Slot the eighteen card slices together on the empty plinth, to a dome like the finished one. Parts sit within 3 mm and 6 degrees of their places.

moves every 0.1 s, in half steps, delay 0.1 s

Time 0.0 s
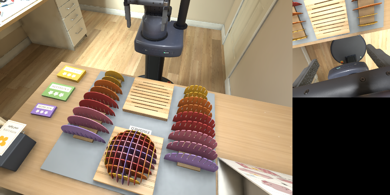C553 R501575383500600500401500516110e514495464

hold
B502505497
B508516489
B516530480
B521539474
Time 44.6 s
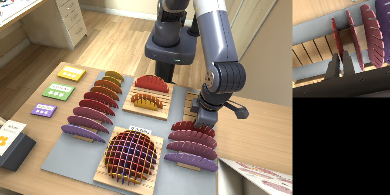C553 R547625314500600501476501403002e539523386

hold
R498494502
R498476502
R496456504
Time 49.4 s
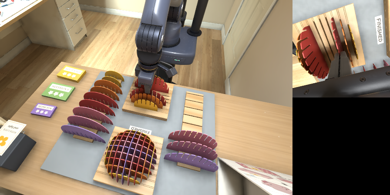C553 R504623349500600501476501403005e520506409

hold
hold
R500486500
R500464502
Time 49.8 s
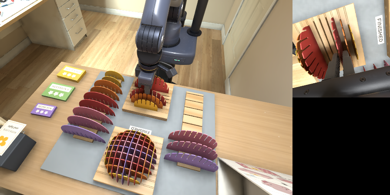C553 R504622349500600501476501403010e520506409

R506450496500500500514
R516448484
R531454467
R549458447
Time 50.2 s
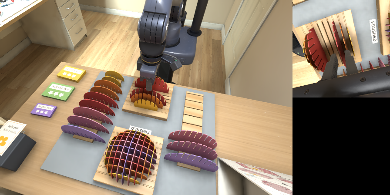C553 R508612345500600501475501403024e522504413

R563466433
R567478429
R568486427
R568492427
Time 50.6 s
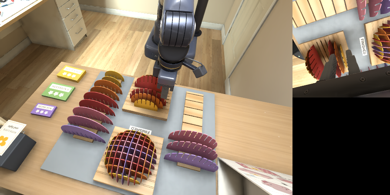C553 R522606329500600501475501403024e528509404

R567498429
R567504429
R565512429
R559520435
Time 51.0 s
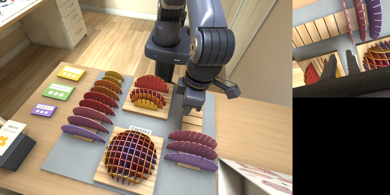C553 R538608311500600501475501403024e534518391

R549530447
R531536467
R516530486
R506514496
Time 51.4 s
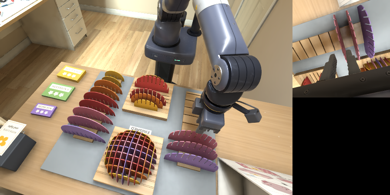C553 R545615304500600501475501403024e537527383

hold
hold
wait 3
R496496504
hold
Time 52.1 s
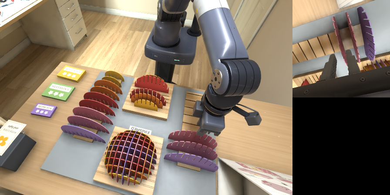C553 R545615304500600501475501403024e537527383

hold
hold
R500514502
R500530502
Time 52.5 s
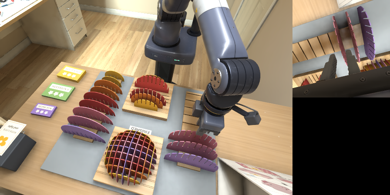C553 R545615304500600500475500403024e537527383

R500534502
R498528502500500500492
R498520502
R498512502
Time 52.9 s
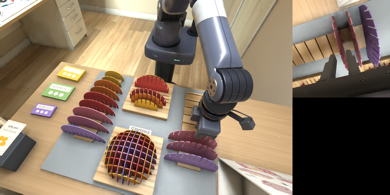C553 R545622304500600501475501403017e538530381

R500506502
hold
hold
R498498504498500500484
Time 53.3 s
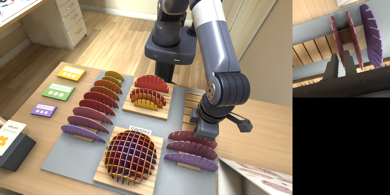C553 R545624304500600501475501403016e538530380

hold
hold
hold
hold
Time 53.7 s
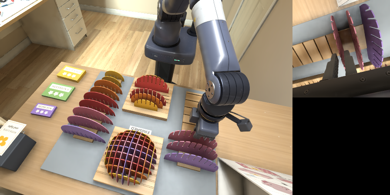C553 R545624304500600500475500403016e538529381

hold
hold
hold
R498494502
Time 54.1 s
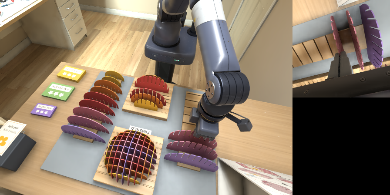C553 R545624304500600500475500403001e538529381

R498474502
R498452506
R488430518
R477420534500500498500
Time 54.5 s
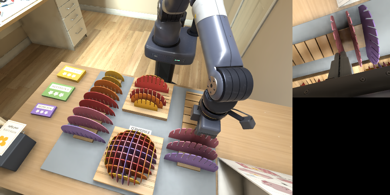C553 R544617304500600500475500403001e537525385

R465424553
R457430567500500498500
R452440575
R448450577500500498500
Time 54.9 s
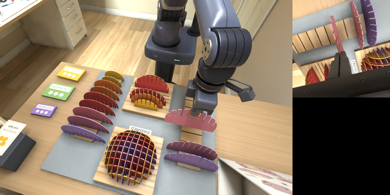C553 R537601316501600500475500403001e532512399

R448460581
R446466583
R444476585500498498500
R442486587
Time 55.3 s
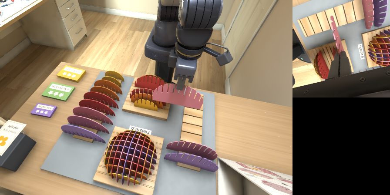C553 R523592336503600499476500403001e528502416

R444502587
R446516585500500500500
R448538579
R455556567500502498500
